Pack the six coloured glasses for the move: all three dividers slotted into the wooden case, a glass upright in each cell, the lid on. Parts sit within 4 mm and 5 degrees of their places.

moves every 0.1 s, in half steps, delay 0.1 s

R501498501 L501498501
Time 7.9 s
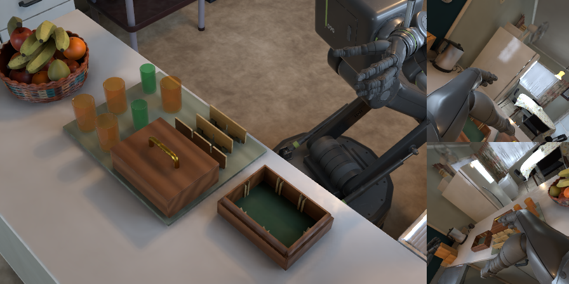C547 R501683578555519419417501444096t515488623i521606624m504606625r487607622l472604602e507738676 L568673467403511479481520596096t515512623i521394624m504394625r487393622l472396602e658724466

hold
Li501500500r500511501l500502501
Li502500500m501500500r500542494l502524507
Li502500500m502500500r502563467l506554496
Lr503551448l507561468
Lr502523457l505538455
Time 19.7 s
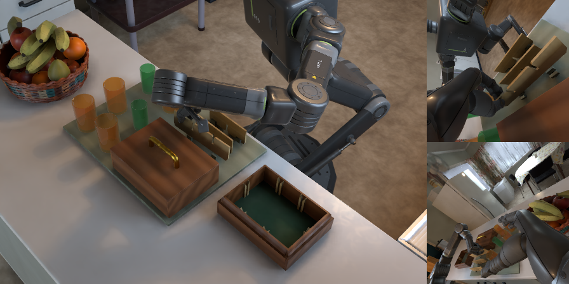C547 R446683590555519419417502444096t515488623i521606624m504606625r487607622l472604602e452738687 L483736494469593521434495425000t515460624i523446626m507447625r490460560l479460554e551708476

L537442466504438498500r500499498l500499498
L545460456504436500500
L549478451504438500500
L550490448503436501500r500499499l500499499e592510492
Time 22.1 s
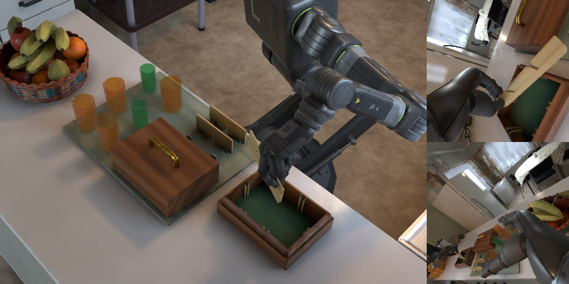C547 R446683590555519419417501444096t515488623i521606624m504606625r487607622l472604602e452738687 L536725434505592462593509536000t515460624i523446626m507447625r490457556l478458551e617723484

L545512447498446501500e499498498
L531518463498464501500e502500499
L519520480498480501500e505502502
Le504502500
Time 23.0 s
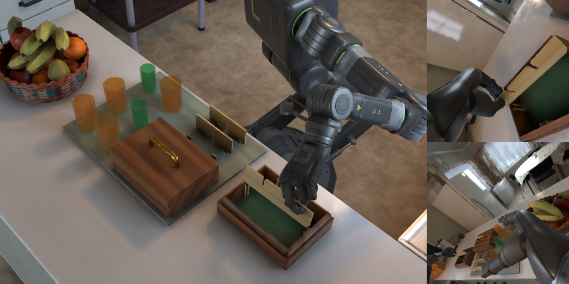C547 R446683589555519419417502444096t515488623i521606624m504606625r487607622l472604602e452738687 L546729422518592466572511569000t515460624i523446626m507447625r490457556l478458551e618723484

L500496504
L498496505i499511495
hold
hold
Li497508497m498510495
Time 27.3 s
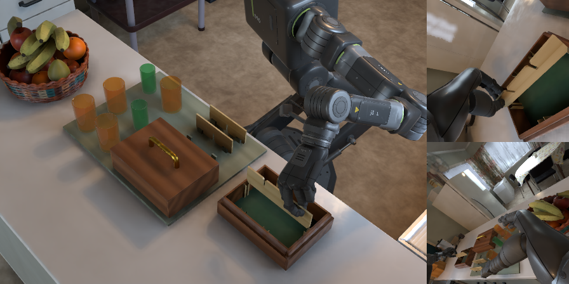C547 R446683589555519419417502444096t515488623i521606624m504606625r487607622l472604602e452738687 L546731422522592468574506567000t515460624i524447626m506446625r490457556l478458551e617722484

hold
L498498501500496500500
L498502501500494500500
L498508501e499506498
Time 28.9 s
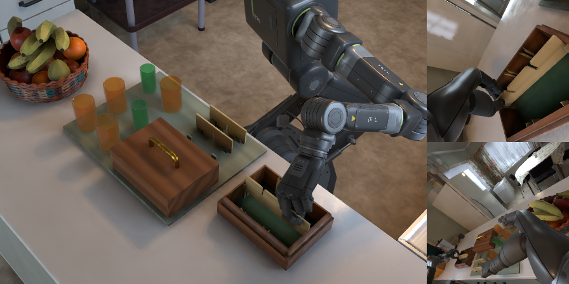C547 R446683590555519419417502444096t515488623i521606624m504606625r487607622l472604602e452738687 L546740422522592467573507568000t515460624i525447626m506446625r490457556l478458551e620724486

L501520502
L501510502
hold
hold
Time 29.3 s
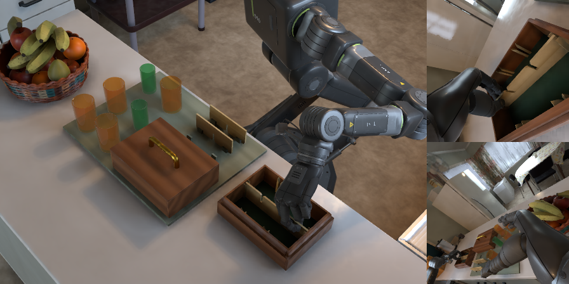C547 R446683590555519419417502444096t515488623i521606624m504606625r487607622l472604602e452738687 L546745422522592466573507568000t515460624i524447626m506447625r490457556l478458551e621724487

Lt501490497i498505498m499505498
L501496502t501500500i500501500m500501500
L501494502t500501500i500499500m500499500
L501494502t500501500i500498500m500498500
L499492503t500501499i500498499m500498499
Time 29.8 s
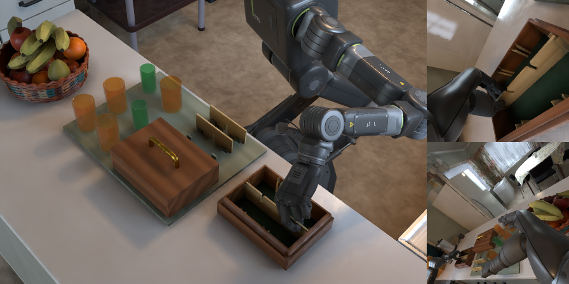C547 R446683590555519419417502444096t515488623i521606624m504606625r487607622l472604602e452738687 L546745422522592467573507568002t515462625i525446626m506446626r490457556l478458551e621724487

L499486503t500502500i500497500m500497500
L499472503t500505500i500493500m500495500r500502504l501502502
L497458508i500495500r500501503l501503503
L484452535i499497500r500502507l501502505
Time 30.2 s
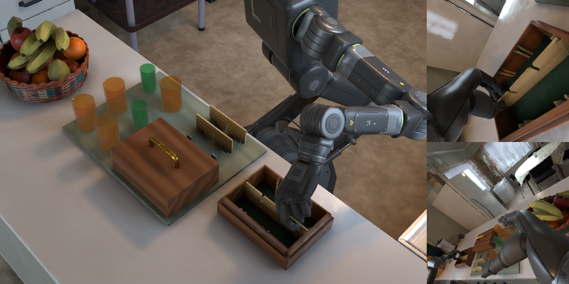C547 R446683589555519419417502444096t515488623i521606624m504606625r487607622l472604602e452738687 L546743422522592467573507568008t515465624i524442626m506442625r490457556l478459552e620724486

L469454564497500499500r500500504
L457468590r500500504l500500503
L452484602497498499500r500500502
L450496607r500500502l500500502
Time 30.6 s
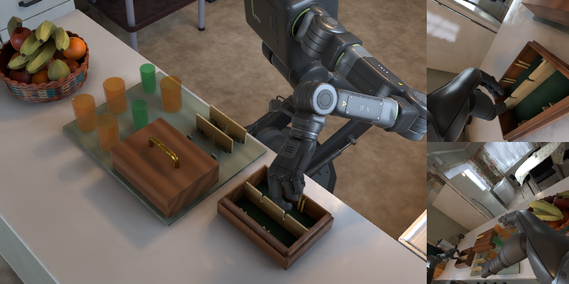C547 R446683589555519419417502444096t515488623i521606624m504606625r487607622l472604602e452738687 L541734433522591465573508568014t515468624i524439626m506439625r490459563l479461557e618722484

L451500604r500500502
L449500605500500500500l501500502
L449500605499498498500r500501501
L449500605497498499500r500501501
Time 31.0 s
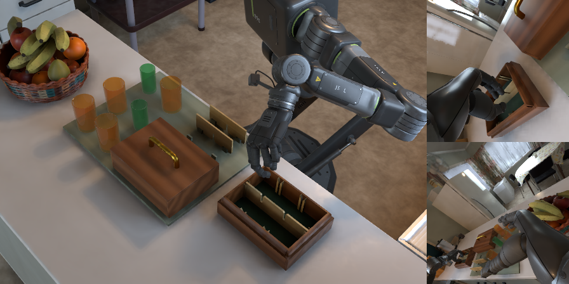C547 R446683590555519419417502444096t515488623i521606624m504606625r487607622l472604602e452738687 L531734454523591464572509569014t515468624i523439626m506439625r490459565l478461559e611719480

Re501500502 L450500607e417466472
L451500604e407458479
L451498604e395452482
L448502608499500498500e384438490
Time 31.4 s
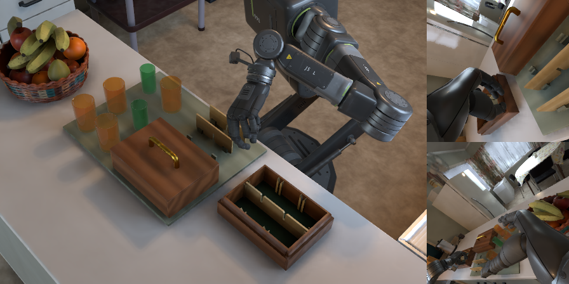C547 R446683590555519419417502444096t515488623i521606624m504606625r487607622l472604602e452738687 L520734475523590463572510569014t515468624i523439626m506439625r490460566l479461560e595713475

L449500605e386416505
L453502604497498499500e384404522
L458506596e391414532
L467514574e412436534
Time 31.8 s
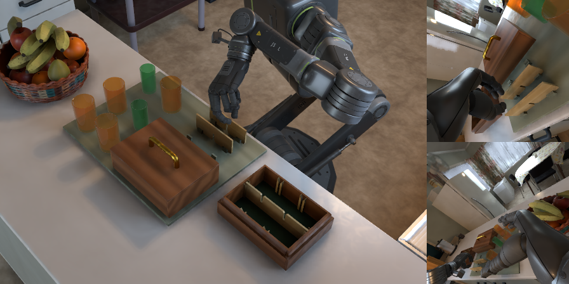C547 R446683590555519419417502444096t515488623i521606624m504606625r487607622l472604602e452738687 L510735496524589462571511569014t515468624i523439626m506439625r490460566l479461560e572698475

L479520548e447458524
L493516521e477482512
L498506505e495494503
L502500499
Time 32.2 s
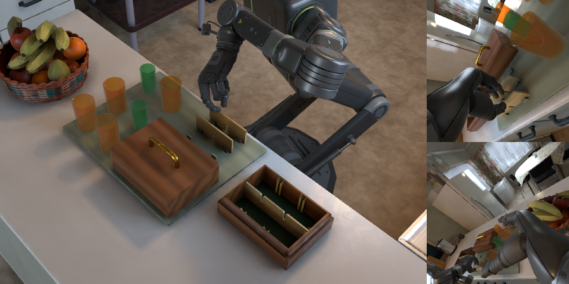C547 R446683590555519419417502444096t515488623i521606624m504606625r487607622l472604602e452738687 L505739507524589461571511570014t515468624i523439626m506439625r490460566l479461560e558688480

hold
hold
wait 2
L504500498
hold
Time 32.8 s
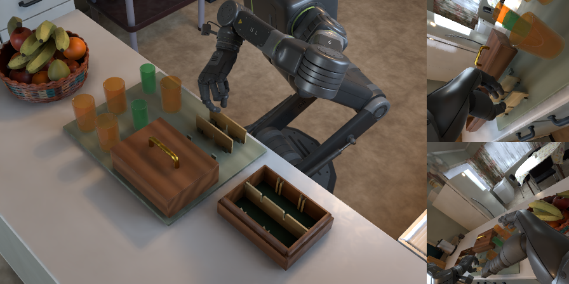C547 R446683590555519419417502444096t515488623i521606624m504606625r487607622l472604602e452738687 L505739507524589462571511570014t515468624i523439626m506439625r490460566l479461560e559688480

hold
hold
L502510499498500501500e499494503
L502524499e498488505
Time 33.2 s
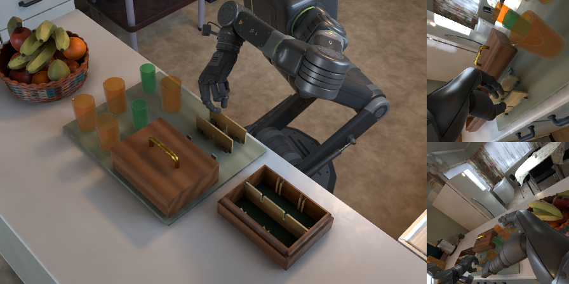C547 R446683590555519419417502444096t515488623i521606624m504606625r487607622l472604602e452738687 L505739507524589462571511570014t515468624i523439626m506439625r490460566l479461560e559688480

L503528501e496488506
L501520502e498492501
L501510502e496496502
Le500496500
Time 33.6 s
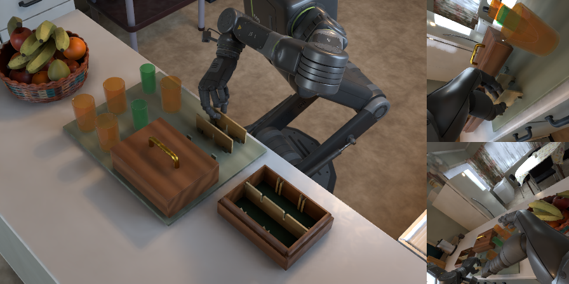C547 R446683590555519419417502444096t515488623i521606624m504606625r487607622l472604602e452738687 L505744506524589461571511569014t515468624i523439626m506439625r490460566l479461560e558686481

L503500501
hold
hold
Lt500495500i500506499m500505500
hold
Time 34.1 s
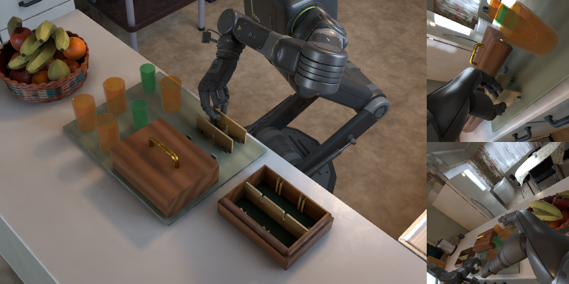C547 R446683590555519419417502444096t515488623i521606624m504606625r487607622l472604602e452738687 L505745507524589461571511569014t515468624i523439626m506439625r490460566l479461560e558686481

Li500506500m500505500
Lt500496500i500504500m500505500
Lt499496500i500505500m500505500
Lt500499500i500501500m500501500
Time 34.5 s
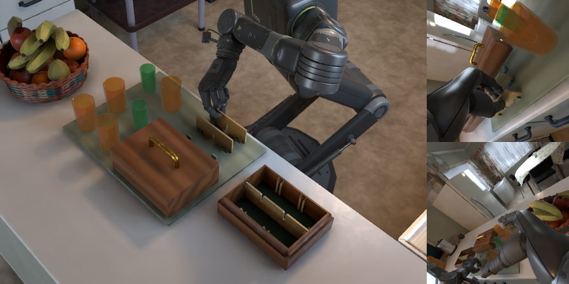C547 R446683590555519419417502444096t515488623i521606624m504606625r487607622l472604602e452738687 L505745507524589461571511569002t515463625i524446626m506446626r490460566l479461560e558686481

Lt501491496i499504498m500503497r500500499l500500499
Lt502483493i498507497m499506496r500500497l500500497
Lt502479491i498509496m499509495l501500497
Lt502481492r500500497
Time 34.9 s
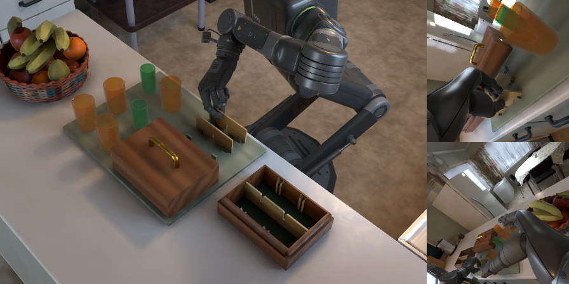C547 R446683590555519419417502444096t515488623i521606624m504606625r487607622l472604602e452738687 L505745506524589461571511569000t515461624i524447625m506446625r490460564l479461558e558686481

L503488501t502481492i498510495m499510495r500500497l501499497
L503472501i497510496e515474508
L505448493501510502500r500500497l500500498e548468507
L514426482501526502500r500499497l500500498e586492493
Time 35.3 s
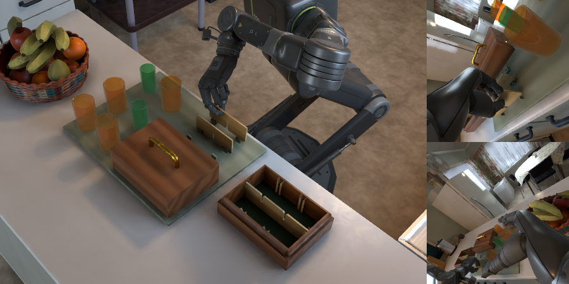C547 R446683590555519419417502444096t515488623i521606624m504606625r487607622l472604602e452738687 L505741506523589461571511569000t515461624i523447625m505447625r490460561l479460554e559684482

L527426460500542500500e625544469
L540446431500554500500
L547468414500562500500m500508496r500499498l500499499
L548484412500566500500
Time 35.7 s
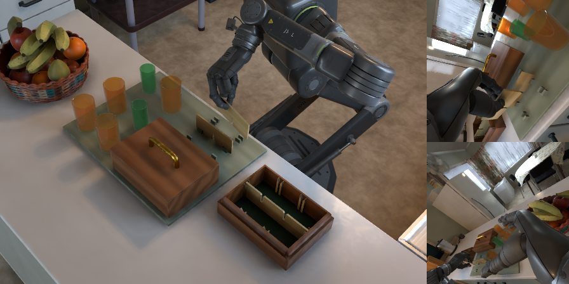C547 R446683590555519419417501444096t515488623i521606624m504606625r487607622l472604602e452738688 L510729496510590457589511544000t515461624i523447625m505447625r490459558l479460553e583691478

L549490414498566501500
L548494416498564501500r499499499l500499499
L547494414498564501500
L547494414498566501500
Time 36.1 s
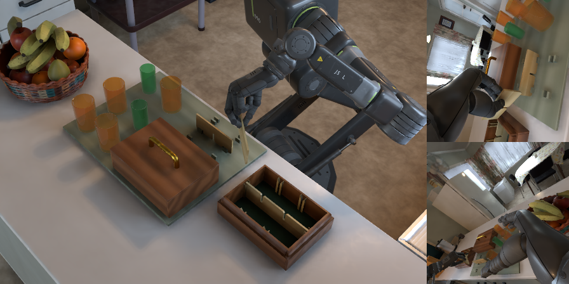C547 R446683590555519419417502444096t515488623i521606624m504606625r487607622l472604602e452738687 L519727479490590457599512501000t515461624i523447625m505447625r490458557l478459551e610722480

L546496413498566501500
L545494411498566501500
L548496407497564499500e504486500
L549498405498564501500
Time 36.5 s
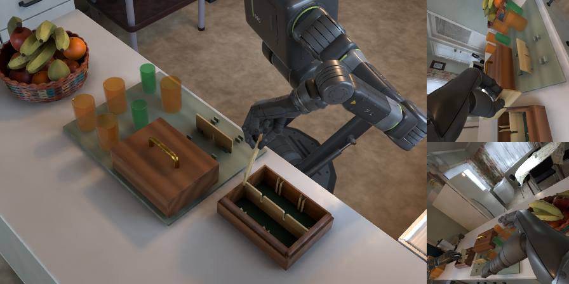C547 R446683590555519419417501444096t515488623i521606624m504606625r487607622l472604602e452738687 L527726461471589466589512457000t515461624i523447625m505447625r489457556l478459551e618733485

L542504417498554501500
L529514441498536501500
L515518468497518499500
L505510488
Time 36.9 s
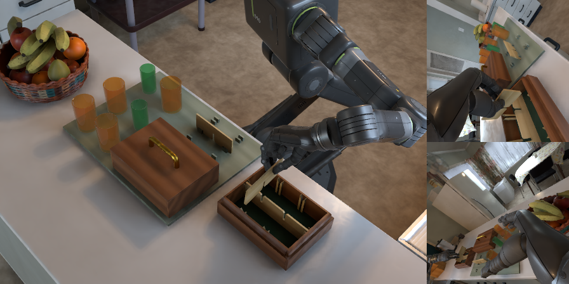C547 R446683589555519419417502444096t515488623i521606624m504606625r487607622l472604602e452738687 L535729446461589477571513430000t515461624i523447625m505447625r489457556l478459551e615727483

hold
L501496502499500498500
hold
hold
